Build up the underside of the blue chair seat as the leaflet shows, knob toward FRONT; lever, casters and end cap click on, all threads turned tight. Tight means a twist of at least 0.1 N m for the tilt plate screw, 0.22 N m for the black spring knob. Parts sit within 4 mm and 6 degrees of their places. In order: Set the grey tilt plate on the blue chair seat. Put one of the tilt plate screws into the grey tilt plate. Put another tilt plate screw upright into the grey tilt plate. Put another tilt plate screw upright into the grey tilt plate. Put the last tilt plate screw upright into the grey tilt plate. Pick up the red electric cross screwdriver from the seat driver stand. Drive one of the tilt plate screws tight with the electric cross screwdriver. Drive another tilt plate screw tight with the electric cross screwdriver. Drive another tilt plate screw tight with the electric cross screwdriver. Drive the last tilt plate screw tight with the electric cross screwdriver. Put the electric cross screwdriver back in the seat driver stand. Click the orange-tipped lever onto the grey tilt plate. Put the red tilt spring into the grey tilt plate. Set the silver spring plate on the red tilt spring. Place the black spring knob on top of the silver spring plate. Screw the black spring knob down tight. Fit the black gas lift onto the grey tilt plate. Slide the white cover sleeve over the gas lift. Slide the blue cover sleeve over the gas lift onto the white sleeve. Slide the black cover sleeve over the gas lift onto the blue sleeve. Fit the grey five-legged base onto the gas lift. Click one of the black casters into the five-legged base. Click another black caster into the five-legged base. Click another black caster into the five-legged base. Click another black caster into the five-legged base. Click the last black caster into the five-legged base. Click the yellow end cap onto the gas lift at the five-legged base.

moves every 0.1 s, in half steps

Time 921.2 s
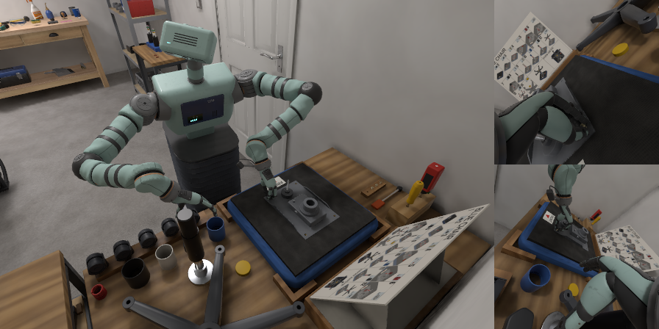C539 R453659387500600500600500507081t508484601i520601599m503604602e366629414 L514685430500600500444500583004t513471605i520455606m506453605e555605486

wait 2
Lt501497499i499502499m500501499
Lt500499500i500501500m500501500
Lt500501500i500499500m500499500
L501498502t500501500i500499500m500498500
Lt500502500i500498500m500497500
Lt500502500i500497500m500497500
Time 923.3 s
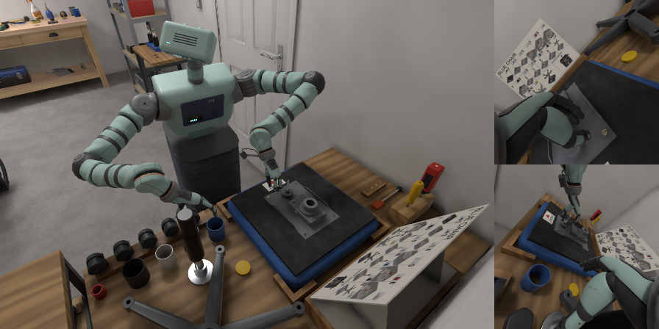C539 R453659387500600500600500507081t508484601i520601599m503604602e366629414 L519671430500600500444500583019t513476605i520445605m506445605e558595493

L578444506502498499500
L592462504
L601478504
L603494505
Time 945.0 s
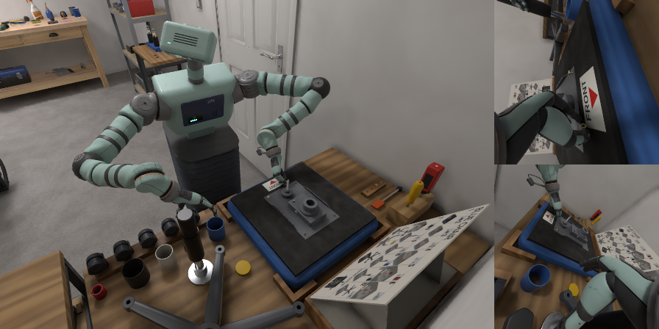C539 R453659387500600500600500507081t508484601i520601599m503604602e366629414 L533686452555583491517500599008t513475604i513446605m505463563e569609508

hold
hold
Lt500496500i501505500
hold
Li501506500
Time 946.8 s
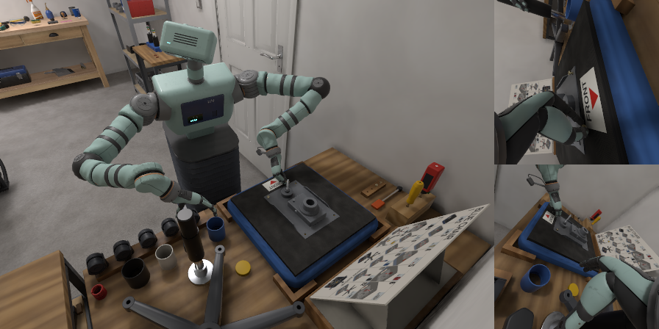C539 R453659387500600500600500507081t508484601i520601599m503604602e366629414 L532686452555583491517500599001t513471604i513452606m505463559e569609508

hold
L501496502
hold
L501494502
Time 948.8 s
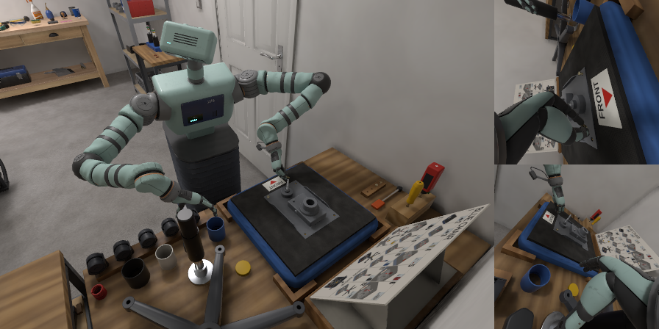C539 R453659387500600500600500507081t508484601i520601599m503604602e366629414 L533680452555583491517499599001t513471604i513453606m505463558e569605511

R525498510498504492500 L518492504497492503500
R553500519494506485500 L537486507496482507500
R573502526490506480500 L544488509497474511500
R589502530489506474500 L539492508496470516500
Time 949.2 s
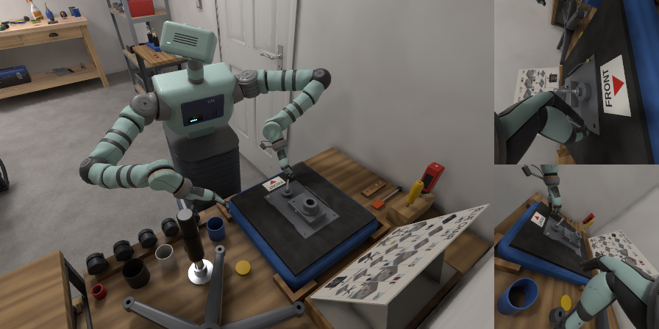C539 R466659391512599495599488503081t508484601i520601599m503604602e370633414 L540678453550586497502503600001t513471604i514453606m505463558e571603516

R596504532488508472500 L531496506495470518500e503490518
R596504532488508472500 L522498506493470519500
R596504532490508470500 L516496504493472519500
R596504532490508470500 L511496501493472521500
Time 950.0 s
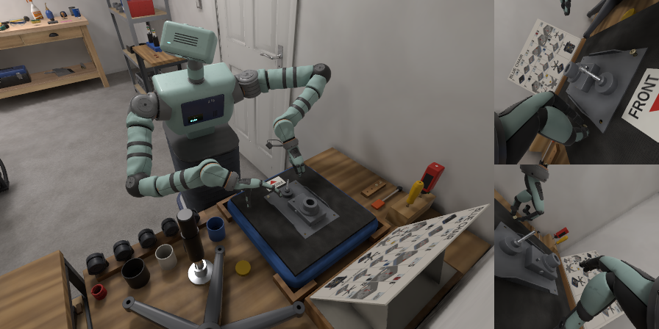C539 R511662404550583477585448497081t508484601i520601599m503604602e397656421 L546677453519598502459506591001t513471604i514453606m505463558e572601524

R596504532488510472500 L501504487494476524500
R591504531488508472500 L494510485494478524500
R569504525490506478500 L491512488495484520500
R544504517492506486500 L492508494497490513500
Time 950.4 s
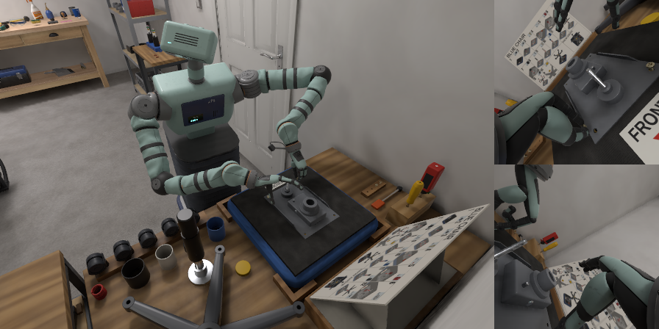C539 R529663409562572468575434497081t508484601i520601599m503604602e413667433 L545680450502600500445501584001t513471604i514453606m505463558e572602523

R521500509 L493502498498494507500
hold
hold
hold
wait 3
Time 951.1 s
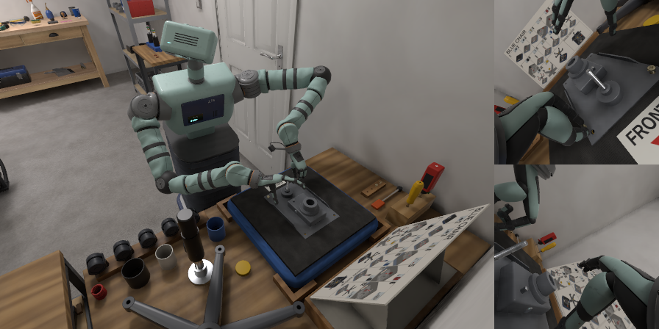C539 R531664410563570467574433497081t508484601i520601599m503604602e416668436 L545681450500600500444500583001t513471604i514453606m505463558e572603523

L496496501
hold
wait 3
Le503522505
Le505538511
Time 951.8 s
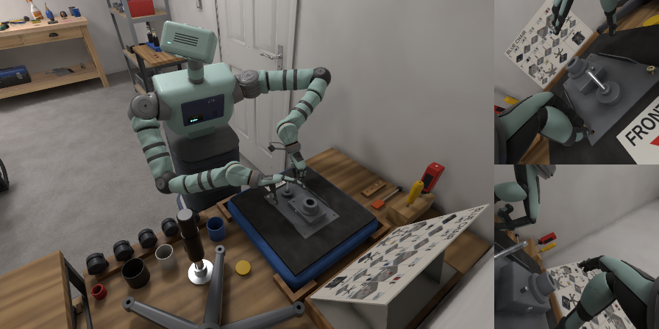C539 R531664410563570467574433497081t508484601i520601599m503604602e416668436 L545681450500600500444500583001t513471604i514453606m505463558e572605524

Le506540513
Le503544512
Le503542512
hold
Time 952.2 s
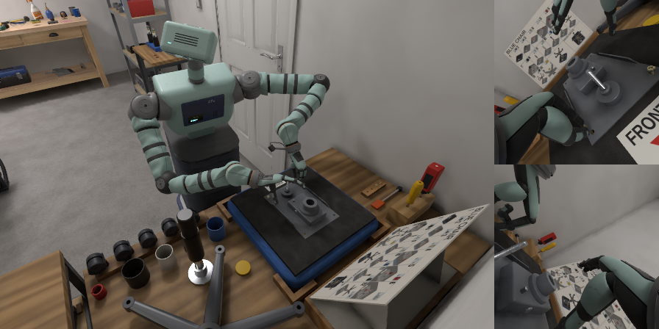C539 R531664410563570467574433497081t508484601i520601599m503604602e416668436 L545681450500600500444500583001t513471604i514453606m505463558e573613527

hold
hold
L499498496500502508500
L501496489499506519500
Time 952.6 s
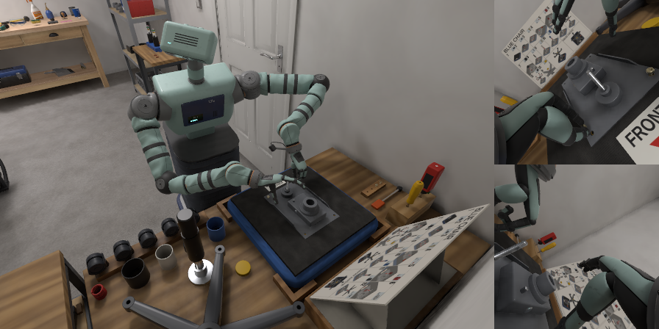C539 R531664410563570467574433497081t508484601i520601599m503604602e416668436 L545681449495600500445498584001t513471604i514453606m505463558e573613528

L508494483497510526500
L515494479494512531500
L518490476492514531500
L517488477492516531500
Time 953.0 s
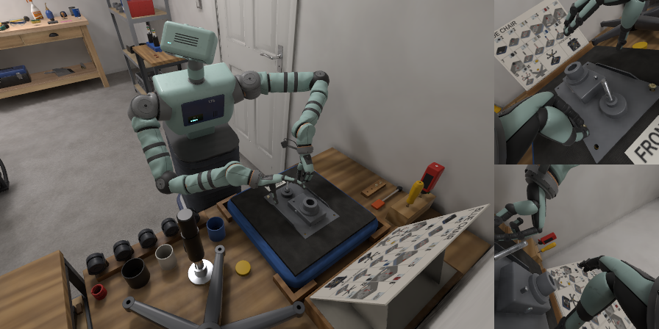C539 R531664410563570467574433497081t508484601i520601599m503604602e416668436 L548680444472596497455490589001t513471604i514453606m505463558e574612532

L515488477489518530500
L511486478489520528500
L505484482489522528500
L501486487488524526500
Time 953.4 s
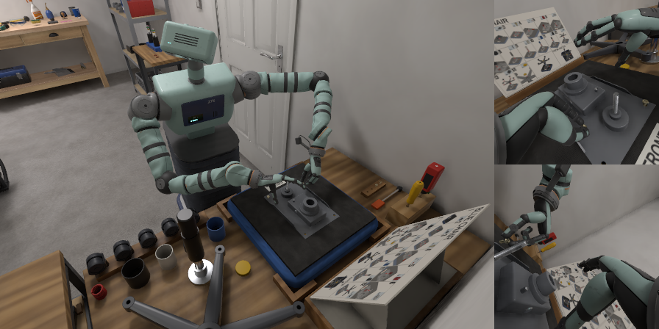C539 R531664410563570467574433497081t508484601i520601599m503604602e416668436 L550677439451587496472489595001t513471604i514453606m505463558e574612533

L497490495488524524500
L490494503490526523500
L487500512490526523500
L485506523488528524500
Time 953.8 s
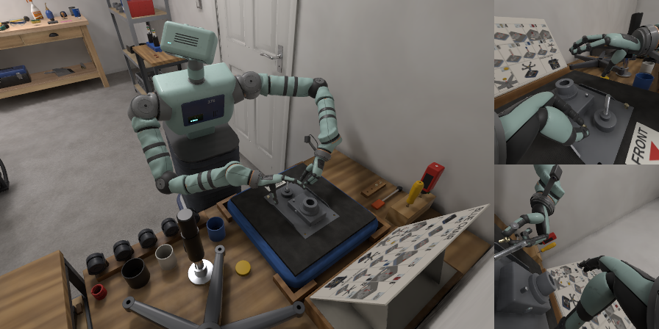C539 R531664410563570467574433497081t508484601i520601599m503604602e416668436 L548677441436577500493494600001t513471604i514453606m505463558e574620534

L487514535489528522500e493560514
L487522543491528519500e492564515
L490520538493522514500e490552511
L495514526496514509500e493536504
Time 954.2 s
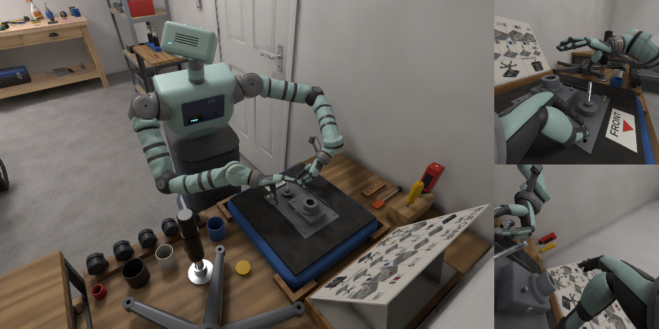C539 R531664410563570467574433497081t508484601i520601599m503604602e416668436 L546681449427568508511501599001t513471604i514453606m505463558e572631538

L496506516497508505500
hold
hold
hold
L498500501
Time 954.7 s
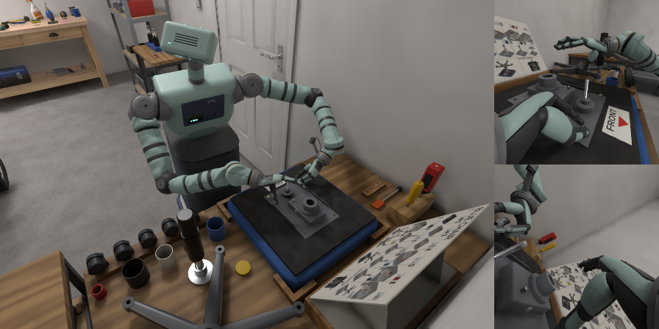C539 R531664410563570467574433497081t508484601i520601599m503604602e416668435 L545682450426567509514502599001t513471604i514453606m505463558e572634538

L500502500e496516493
L500502500e495520495
L498502501e495516495
Le497516495
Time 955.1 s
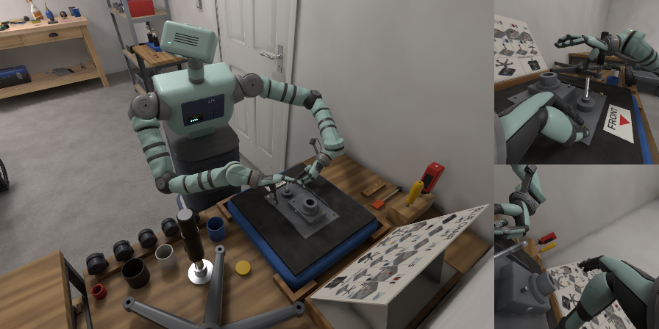C539 R531664410563570467574433497081t508484601i520601599m503604602e416668436 L546683450426567509514502599001t513471604i514453606m505463558e571636538

L498498501
L498498501
hold
hold
Le497510497
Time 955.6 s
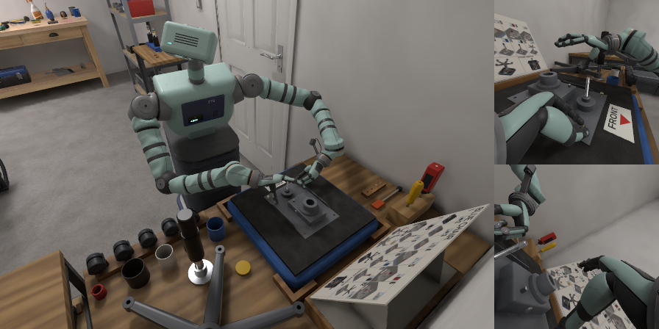C539 R531664410563570467574433497081t508484601i520601599m503604602e416669435 L546683450427567509514502599001t513471604i514453606m505463558e571637538

L497496503
L497498503e495516497
L496500501e493518496
Le495516495
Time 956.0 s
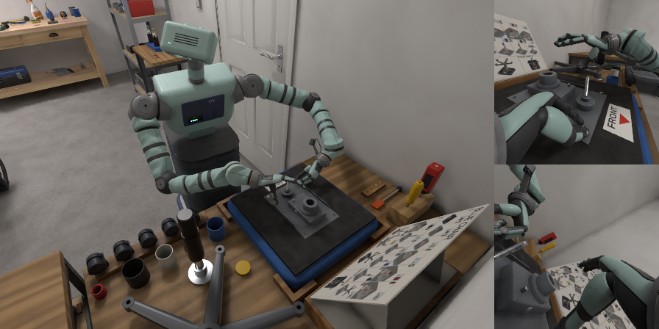C539 R531664410563570467574433497081t508484601i520601599m503604602e416668436 L546684450426567509514502599001t513471604i514453606m505463558e570640539

L498500501
hold
hold
hold
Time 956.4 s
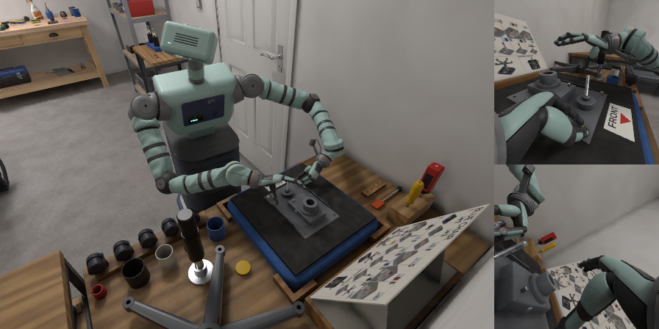C539 R531664410563570467574433497081t508484601i520601599m503604602e416668436 L546684450427567509514502599001t513471604i514453606m505463558e569641539

hold
L498498501
hold
L498500501
hold
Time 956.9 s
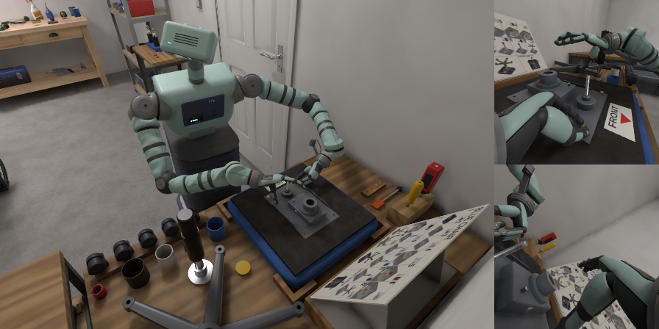C539 R531664410563570467574433497081t508484601i520601599m503604602e416668436 L546684450427567509514502599001t513471604i514453606m505463558e569641539

L496500501
hold
hold
hold
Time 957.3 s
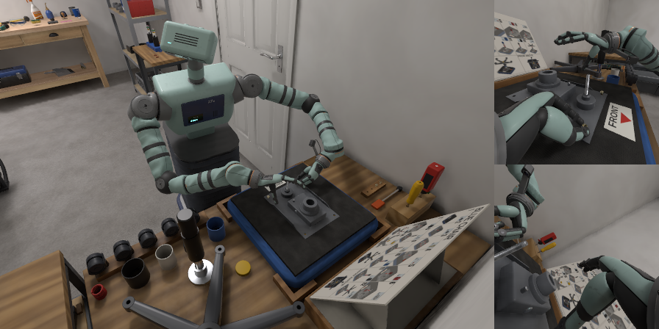C539 R531664410563570467574433497081t508484601i520601599m503604602e416668436 L546685449426567509514502599001t514471604i514453606m505463558e569641539

Rt504515504i498483507m500481503
L499496502
hold
Rt502506501i500492501m500494500 L498494501
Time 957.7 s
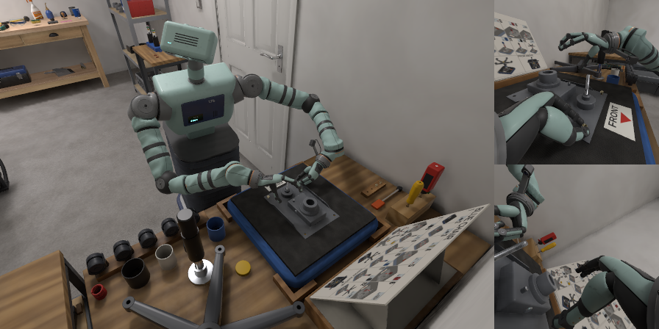C539 R531664410563570467574433497076t512497604i518585605m503586605e416668436 L546685450427567509514502599001t514471604i514453606m505463558e569641539

Rt501504500m500495500
Rt500503500i500496500m500495500
Rt500503500i500496500m500495500
Rt500503500i500495500m500495500
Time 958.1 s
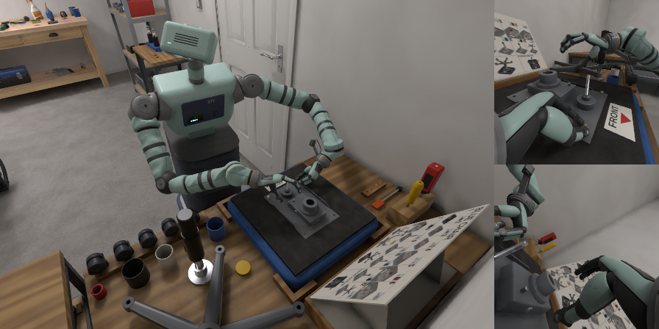C539 R531664410563570467574433497066t513502605i518580605m503581605e416668436 L546685449427567509514502599000t514471604i514453606m505463558e569641539

Rt500503500i500496500m500495500 Lt499498500
R499498502t500503500i500496500m500495500
R506500507501498502500t500503500i500496500m500495500 Lt499498501i500502500m500500505
R514504513501496504500t500503500i500496500m500495500 Lt500497500
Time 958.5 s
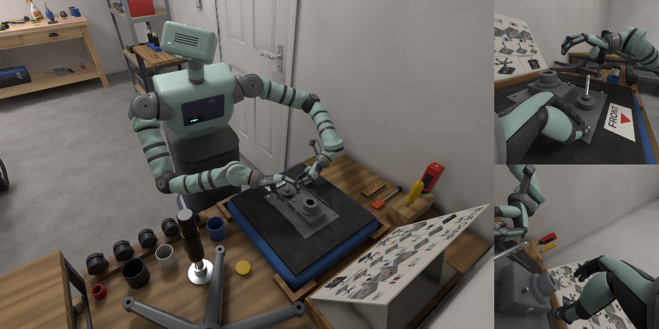C539 R531664410563571467574433497056t513505605i518574605m503575605e417668435 L546685450427567509514502599000t513468604i514456605m505463558e569641539

R514502513499496504500t500503500i500496500m500495500 Lt500496500
Rt500504500i500495500m500495500 Lt500498500i500501500m500500501
Ri500495500m500495500 Lt500497499i500503499m500500498
Rt500504500i500495500m500495500 Lt500496499i501504499m500500497
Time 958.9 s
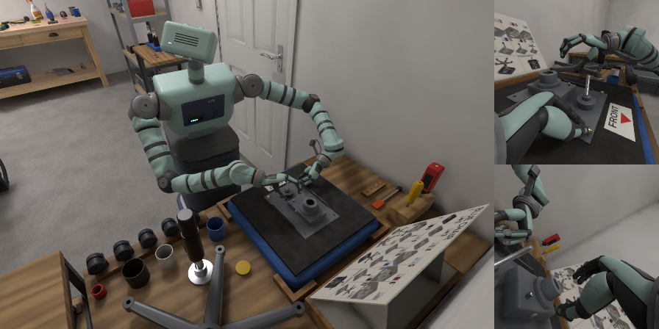C539 R534665412562572468576435499047t513509605i518569605m504568605e418667435 L546685450427567509514502599000t513467605i514456606m505463563e569641539

Rt500504500i500495500m500495500 Li501504499
Rt500504500i500495500m500495500 Lm500500498
Rt500504500i500495500m500495500 Lt500496499i500505499
Rt500504500i500494500m500495500 Lm500500499
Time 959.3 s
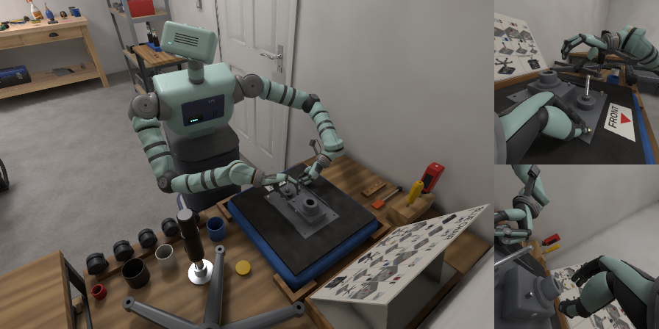C539 R533665412562572468576435499036t513514605i518562605m504562605e418667435 L546685450427567509514502599000t513466605i514457605m505463559e569641539

Rt500505500i500494500m500495500 Lm500500499
Rt500505500i500494500m500495500
Rt500505500i500494500m500495500
Rt500505500i500494500m500495500
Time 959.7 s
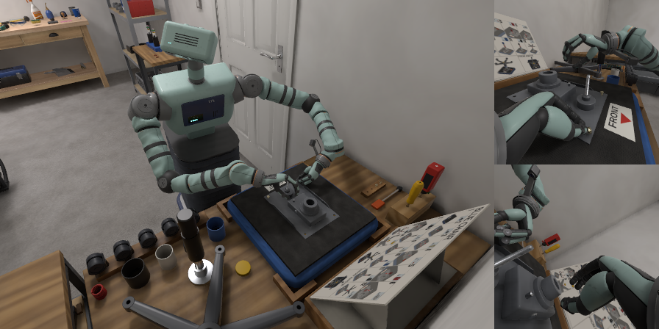C539 R533665412562572468576435499023t513520605i518554606m504555605e418667435 L546685450427567509514502599000t513466605i514457605m505463558e569641539

Rt500506500i500494500m500495500
Rt500506500i500494500m500495500
Rt500506500i500494500m500495500 Li501503499
Rt500506500i500493500m500495500
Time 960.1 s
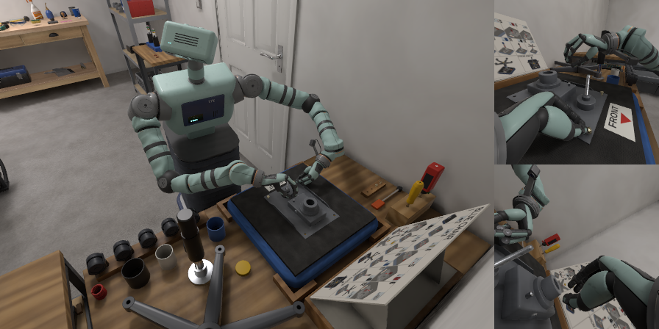C539 R533665412562572468576435499009t513526605i518547606m504549605e418667435 L546685449427567509514502599000t513466605i514457605m505463558e569641539

Rt500506500m500495500
Rt500506500m500495500 L498494501t500497499
Rt500506500m500496500 L496482501500496494500t500501499i500499500m500500501
Rt500503499i500498499m500499499 L495472503503492487500t500507499i499493500m500500503
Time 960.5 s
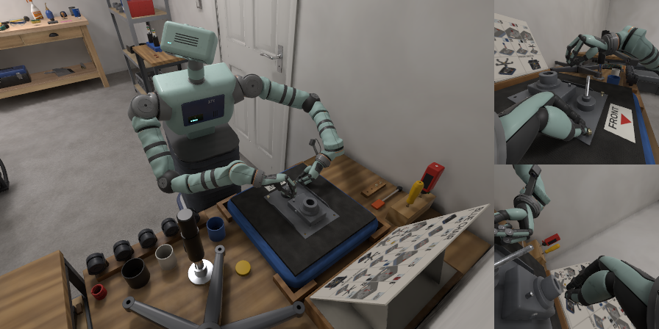C539 R533665412562572468576435498000t513533605i518543606m504543605e418667435 L546683449428569508512501599000t513466605i515456606m505463558e570640539

Rt500507497i499495498m500498499 L495476505503486479500t500510500i498489500m500500504
Rt501511496i499492497m500497498 L495486503503482472500
Rt500505499i500497499m500499500 L495490503506480469500
R499498502m500499500 L495488503506480467500t500501500
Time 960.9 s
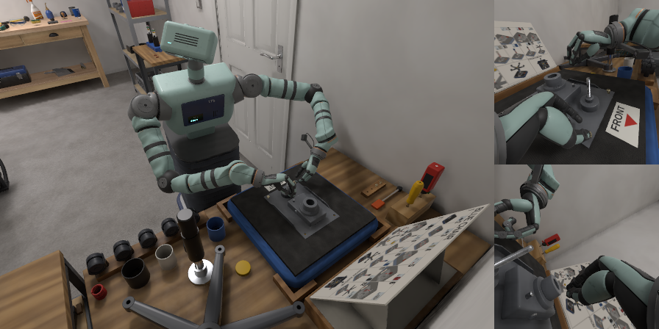C539 R533665412562572468576435499000t512535604i518542605m504542604e418667435 L545681450442581503500496600008t512476604i513446605m505463562e572629544

R503504510501498502500 L493488504504482468500
R505510517500496506500 L493488504504482468500
R505510517501496512500 L493490504504480470500
R506506515506494513500 L493490504506480469500
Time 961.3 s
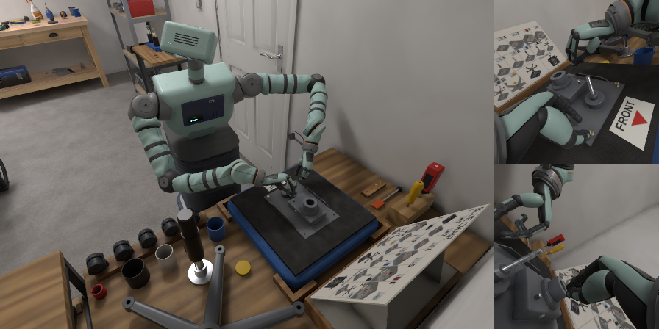C539 R535667415559575470579438500000t512535605i518542605m504542605e420666435 L545679451463593499484495599009t512476604i513446605m505463562e573619544

R509500510508494512500 L494490502506480467500
R512498507510494514500 L494490502504480468500
R518498514513494511500 L494490502504480468500
R522500519515494508500 L494492502504480470500
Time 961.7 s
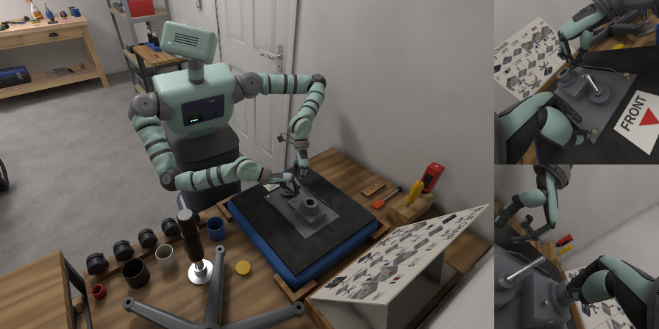C539 R538668418552582478584446499000t512535605i518542605m504542605e424660432 L545678451487599499468497595009t512476604i513446605m505463562e573619540

R525508522515496508500 L494492502504484476500
R525516522514496507500 L494494502502490483500
R523522515516496504500 L496494501502496491500
R519524507516498504500
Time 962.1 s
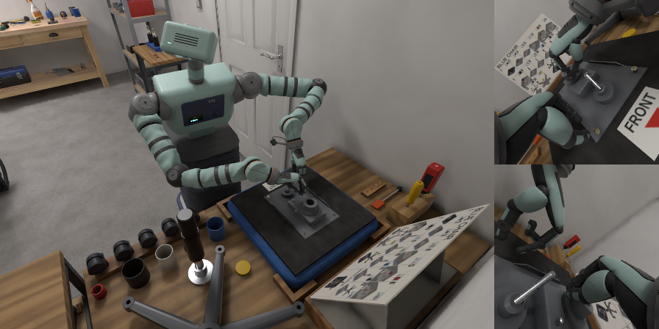C539 R543672422549587489587451497000t512535605i518542605m504542605e430657433 L545677451500600500460500592009t512476604i513446605m505463562e573622536

R511520503513500503500t501503498
R504510501508498500500
R500502500
R498498501500500500500
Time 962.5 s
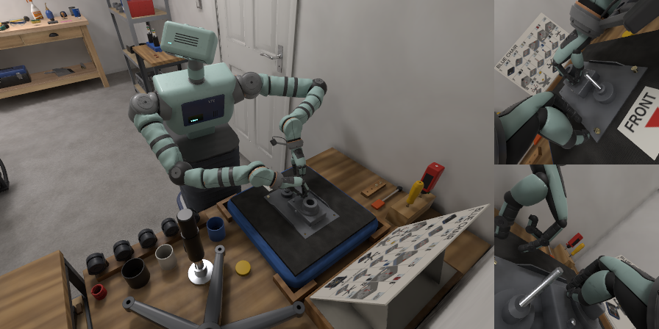C539 R546676422547588497588453494000t512534604i518542605m504541605e432655434 L545677451500600500460500592009t512476604i513446605m505463562e573622536

hold
R496496501
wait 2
R497500503
R497504503
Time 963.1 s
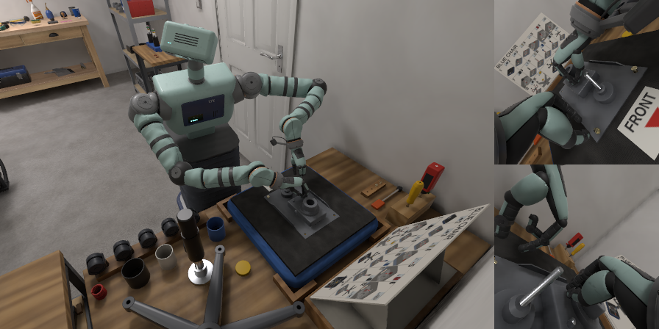C539 R546677422547588496588453494000t512534604i518542605m504541605e432656434 L545677451500600500460500592009t512476604i513446605m505463562e573622536

R499506502t501504499
R498506501
R496504501
R496502501t500503499
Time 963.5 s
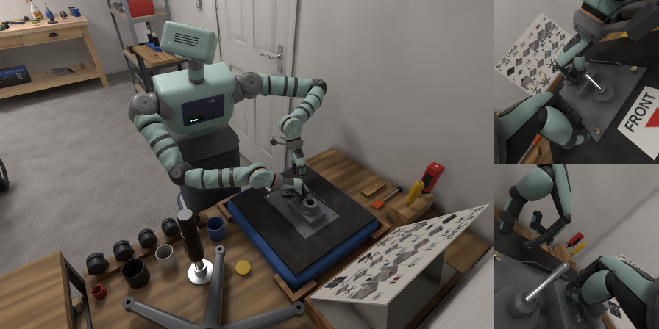C539 R546678422547588496588453494000t512535604i518542605m504541605e432656434 L545677451500600500460500592009t512476604i513446605m505463562e573622536

R498502501t501507498i499494498m500498499
R498504501t501510496i499491496m500497498
Rt501510496
Ri499492497
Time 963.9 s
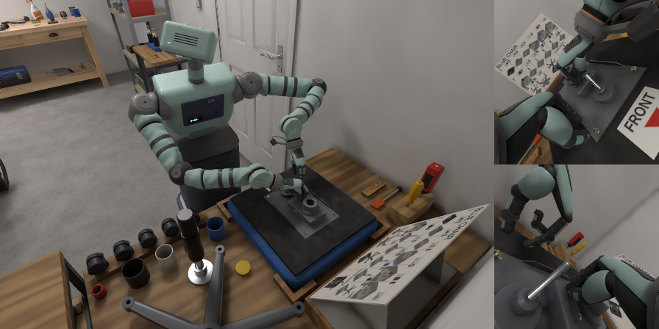C539 R546679422547588496588453494000t512538603i519542605m503541604e432656434 L545677451500600500460500592009t512476604i513446605m505463562e573622536

Rt501503498i499496498m500499499
Rt501507497i498493497m501497499
hold
hold
Rt500502499i499496499m500498500
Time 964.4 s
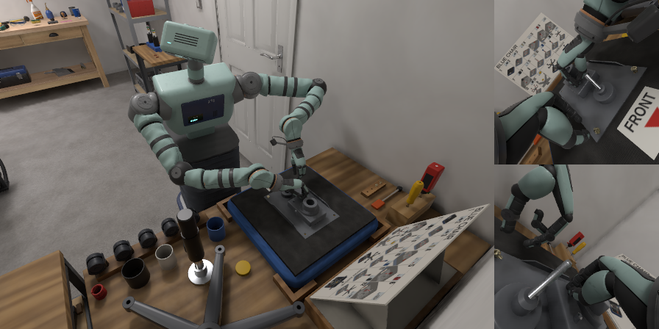C539 R546679422547588496588453494000t512538602i519543605m504541605e432656434 L545677451500600500460500592009t512476604i513446605m505463562e573622536

R498498499t500498500i500499500m499500500
Rt500500499i500497499m499499499
R498500499t500505497i499493497m500497498
Rt500507497i499493497
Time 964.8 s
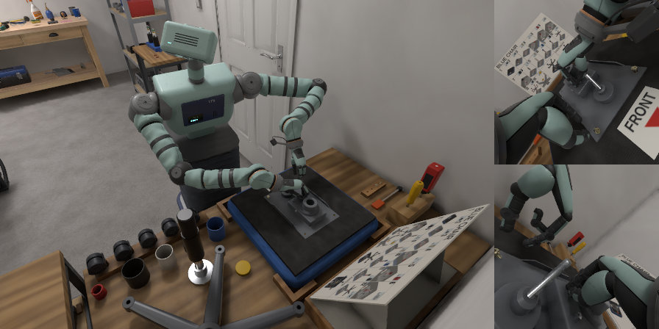C539 R546679422547588496588453494000t513538602i519542606m503541604e432656434 L545677451500600500460500592009t512476604i513446605m505463562e573622536

hold
Rt500505499i499495498
Rt501507498i498494498
hold
R498500501i498493497
R498502501t501507498i498492497
hold
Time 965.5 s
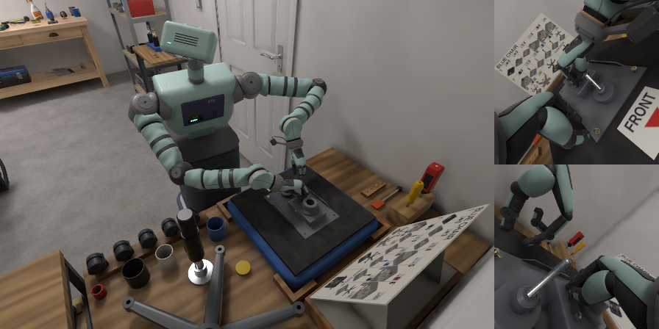C539 R546679422547588496588453494000t512539602i519541605m503541604e432656434 L545677451500600500460500592009t512476604i513446605m505463562e573622536

hold
R498504501t502507498i497492497
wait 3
R498500499
R498498499
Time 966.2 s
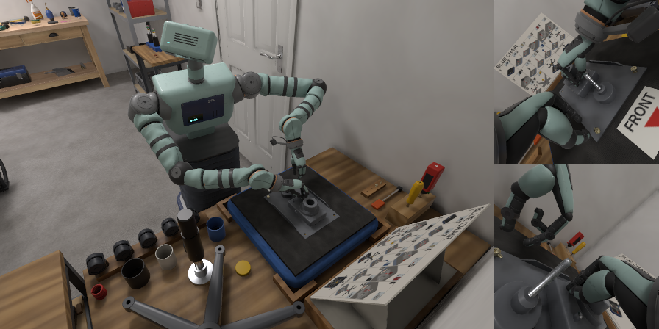C539 R546679422547588496588453494000t511540602i518542605m503542605e432656434 L545677451500600500460500592009t512476604i513446605m505463562e573622536

R497496497
R497496495
R497496495
R497496495
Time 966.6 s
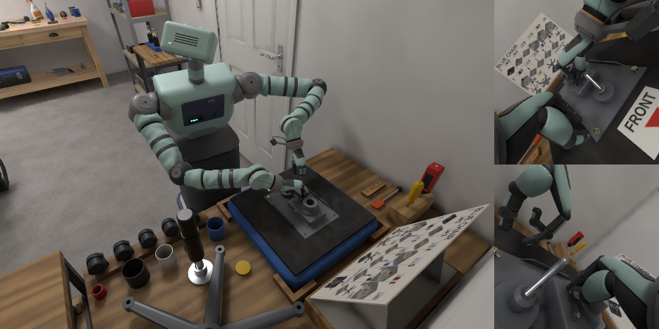C539 R546679421547588497588453494000t511540603i517542605m503542605e432656434 L545677451500600500460500592009t512476604i513446605m505463562e573622536

hold
hold
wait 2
R495498497
hold
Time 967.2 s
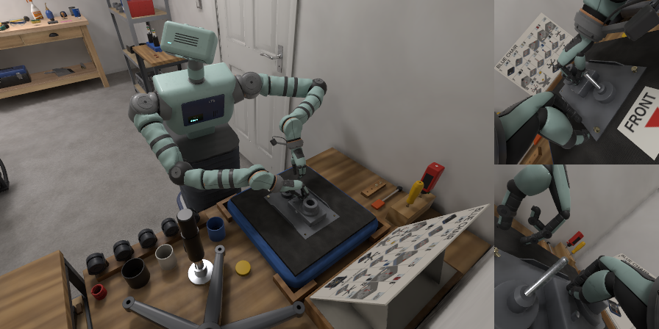C539 R546679421547588496588453494000t511539603i517542605m503541605e432655434 L545677451500600500460500592009t512476604i513446605m505463562e573622536

hold
hold
R496496499 L496500499498508494500
R496494501 L494502500497518490500
R497486505 L494502502498526486500
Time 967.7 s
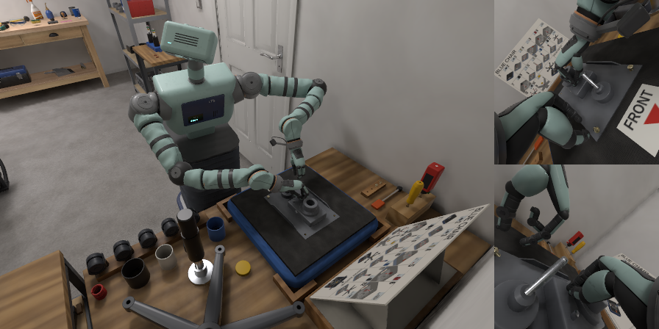C539 R545679421547588496588453494000t511539603i517542605m503541605e432656434 L544678451504600499466502594009t512475604i513446605m505463562e573622536

R494476508 L495502503497530482500
R482474509495500497500 L493502504497532482500
R465472509488498493500 L492502502499532482500
R454462498480500487500 L492504502499532482500
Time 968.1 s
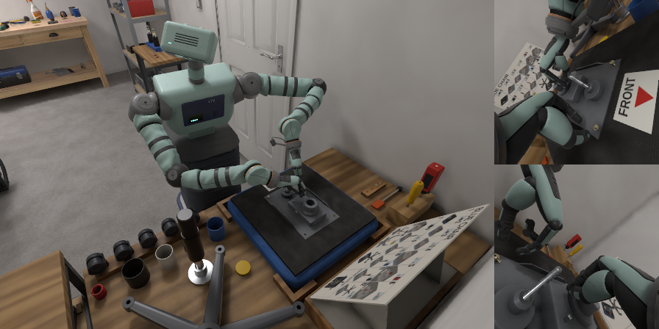C539 R542674422549587492587450496000t511539603i517542605m503542605e428658432 L544679451517598496490506599009t512475604i513446605m505463562e573622538

R448456483474506480500 L492504502497532482500
R452464459475512478500t502500500i500497499m500499500 L492502502497532482500
R462476442479516477500t502498500i501498499m500499500 L494502502497532482500
R473480455487516481500t501499500m500500499 L494504502497534482500
